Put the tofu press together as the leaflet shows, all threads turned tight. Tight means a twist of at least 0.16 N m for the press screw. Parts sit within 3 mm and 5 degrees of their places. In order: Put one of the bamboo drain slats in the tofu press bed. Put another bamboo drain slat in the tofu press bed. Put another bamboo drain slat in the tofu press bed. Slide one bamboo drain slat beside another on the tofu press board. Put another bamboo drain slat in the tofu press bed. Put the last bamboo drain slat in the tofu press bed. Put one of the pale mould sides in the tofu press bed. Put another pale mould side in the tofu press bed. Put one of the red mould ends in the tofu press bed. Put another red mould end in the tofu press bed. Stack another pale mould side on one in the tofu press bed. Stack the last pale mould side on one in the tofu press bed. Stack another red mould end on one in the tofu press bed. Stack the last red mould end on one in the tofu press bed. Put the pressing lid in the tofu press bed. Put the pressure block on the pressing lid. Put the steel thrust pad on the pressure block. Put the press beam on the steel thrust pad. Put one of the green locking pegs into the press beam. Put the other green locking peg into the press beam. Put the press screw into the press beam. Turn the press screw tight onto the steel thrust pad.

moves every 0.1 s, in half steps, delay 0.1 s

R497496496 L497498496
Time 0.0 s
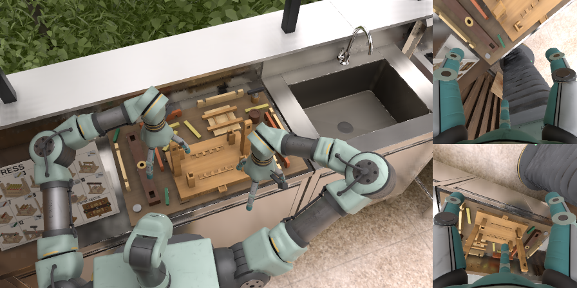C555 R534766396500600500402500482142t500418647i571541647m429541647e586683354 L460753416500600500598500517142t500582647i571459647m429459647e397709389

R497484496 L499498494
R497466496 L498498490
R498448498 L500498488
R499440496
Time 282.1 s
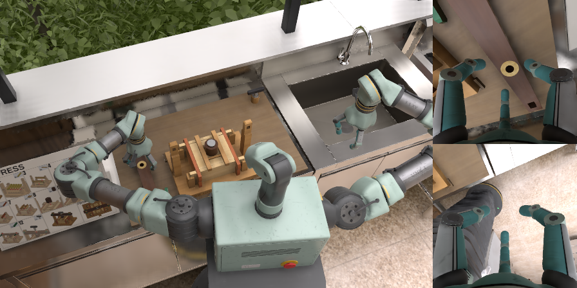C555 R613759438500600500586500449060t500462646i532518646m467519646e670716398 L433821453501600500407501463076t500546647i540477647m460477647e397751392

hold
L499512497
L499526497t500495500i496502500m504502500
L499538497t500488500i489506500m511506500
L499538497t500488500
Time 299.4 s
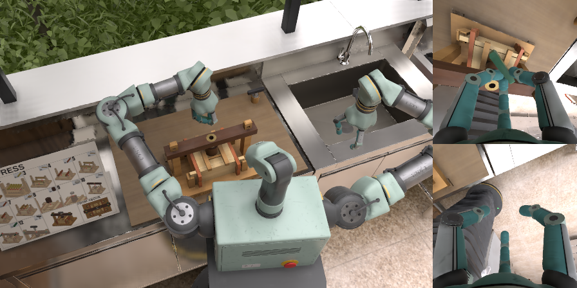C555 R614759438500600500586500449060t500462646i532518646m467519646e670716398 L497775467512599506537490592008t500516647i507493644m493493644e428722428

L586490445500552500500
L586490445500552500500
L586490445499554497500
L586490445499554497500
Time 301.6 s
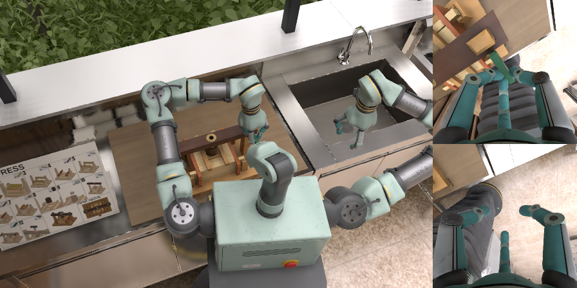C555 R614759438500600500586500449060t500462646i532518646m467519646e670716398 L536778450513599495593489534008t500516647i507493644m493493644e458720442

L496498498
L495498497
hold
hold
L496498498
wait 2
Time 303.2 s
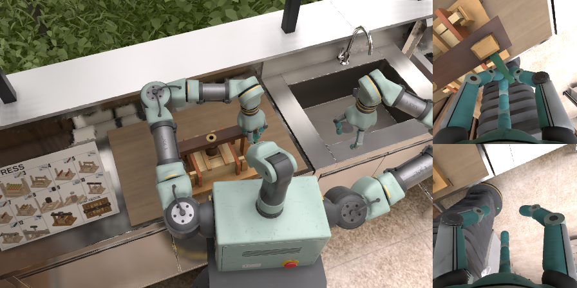C555 R614759437500600500586500449060t500462646i532518646m467519646e670716398 L535780452513599498593489535008t500516647i507493644m493493644e458721442

L492496516
L491496518
L492496516
L492496512
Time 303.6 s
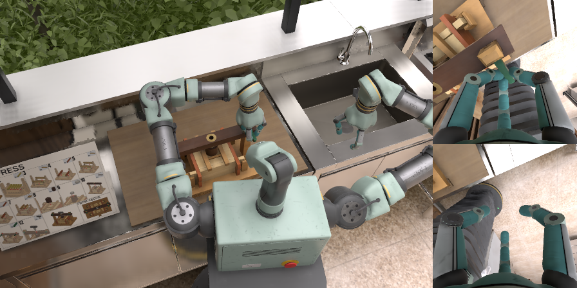C555 R614759438500600500586500449060t500462646i532518646m467519646e670716398 L534780455513599498593489535008t500516647i507493644m493493644e457721442

hold
hold
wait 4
Lt500494496i499504498m501504498
Lt500501498i507499501m493499501
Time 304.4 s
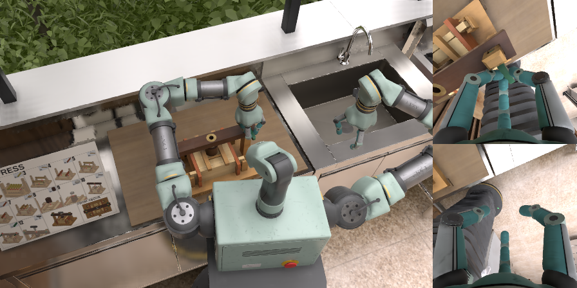C555 R614759438500600500586500449060t500462646i532518646m467519646e670716398 L534779456513599498593489535008t500516647i507493644m493493644e457721442

Lt500510499i516494502m484494502
Lt500513500i518492503m482492503
Lt500512501i515493502m485493502
Lt500506501i507496501m492496501
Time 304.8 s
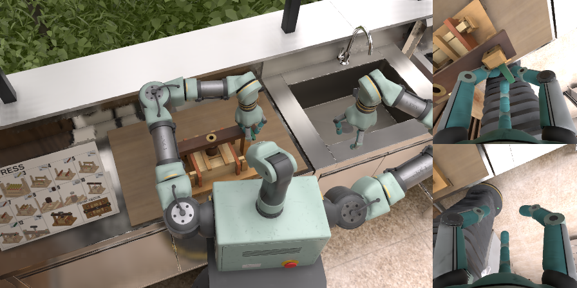C555 R614759438500600500586500449060t500462646i532518646m467519646e670716398 L534779456513599498593489535035t500527646i521487646m479487646e457721442

Lm497499500
Li502499501
L499498497500496500500i502499501
L500498496501492503500t500499500
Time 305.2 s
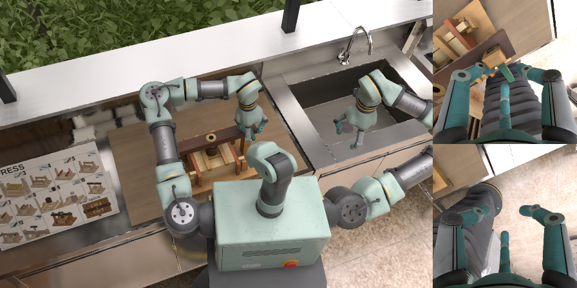C555 R614759438500600500586500449060t500462646i532518646m467519646e670716398 L534779456513599498593489535044t500531647i525486646m474485646e457721442

L501500494503484504500i502499501
L504500493504480506500
L505500491504476506500i502498500
L503500490504476506500
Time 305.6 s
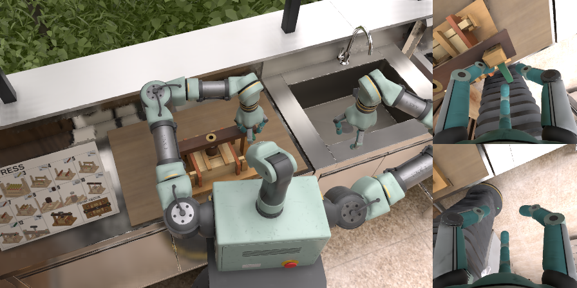C555 R614759438500600500586500449060t500462646i532518646m467519646e670716398 L534779455511599500589490544044t500530647i527486647m474485646e459720442

L503500490504476506500i500498500
L502500492504476506500
L504500493504474506500
L504500493504472506500i499501500
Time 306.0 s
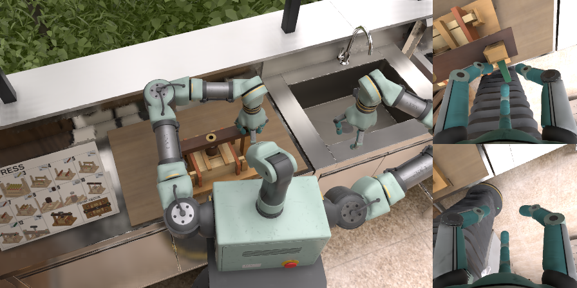C555 R614759438500600500586500449060t500462646i532518646m467519646e670716398 L535780454507600503583493555045t500530647i527484647m474485646e461719443

L503498495504472509500
L503498495504470509500i499501500
L502498496504470509500
L502498496505470507500
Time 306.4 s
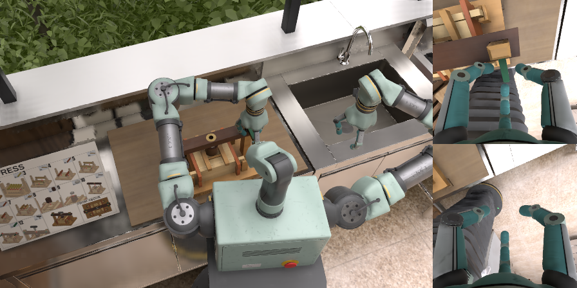C555 R614759438500600500586500449060t500462646i532518646m467519646e670716398 L535780454502600506574495567044t500530647i526485647m474485646e464717443

L502498501505474507500
L499498506504480506500
L494498515503486504500
L490498520
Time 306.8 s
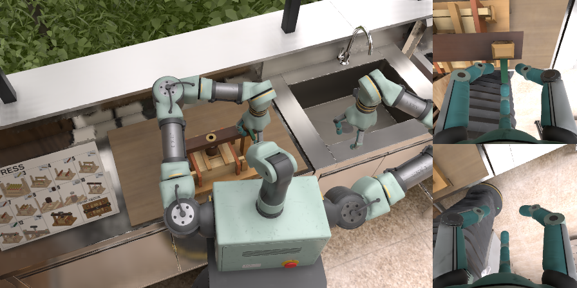C555 R614759438500600500586500449060t500462646i532518646m467519646e670716399 L536780455497600508565496575044t500530647i526485647m474485646e467716443

L487496525
L486496527
L486496527
L487496525
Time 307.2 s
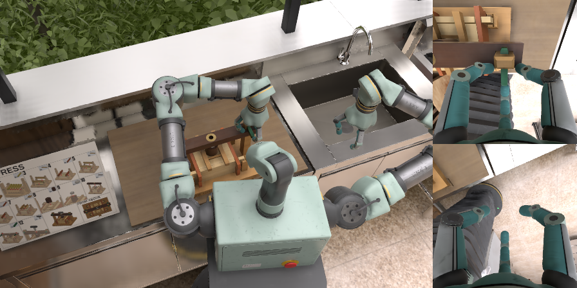C555 R614759438500600500586500449060t500462646i532518646m467519646e670716399 L534780459497600508564496576044t500530647i526485647m474485646e466716443

L490496520
hold
hold
hold
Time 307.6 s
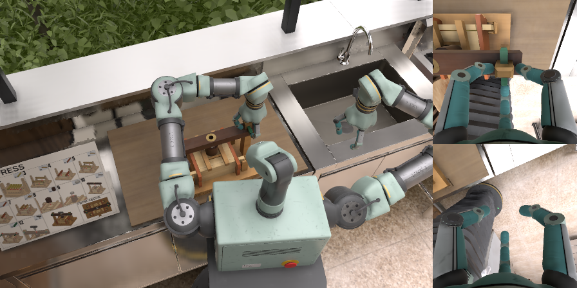C555 R614759438500600500586500449060t500462646i532518646m467519646e670716398 L533780462497600508564496576044t500530647i526485647m474485646e466716443

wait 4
L497498501
L496498503
hold
L496498500
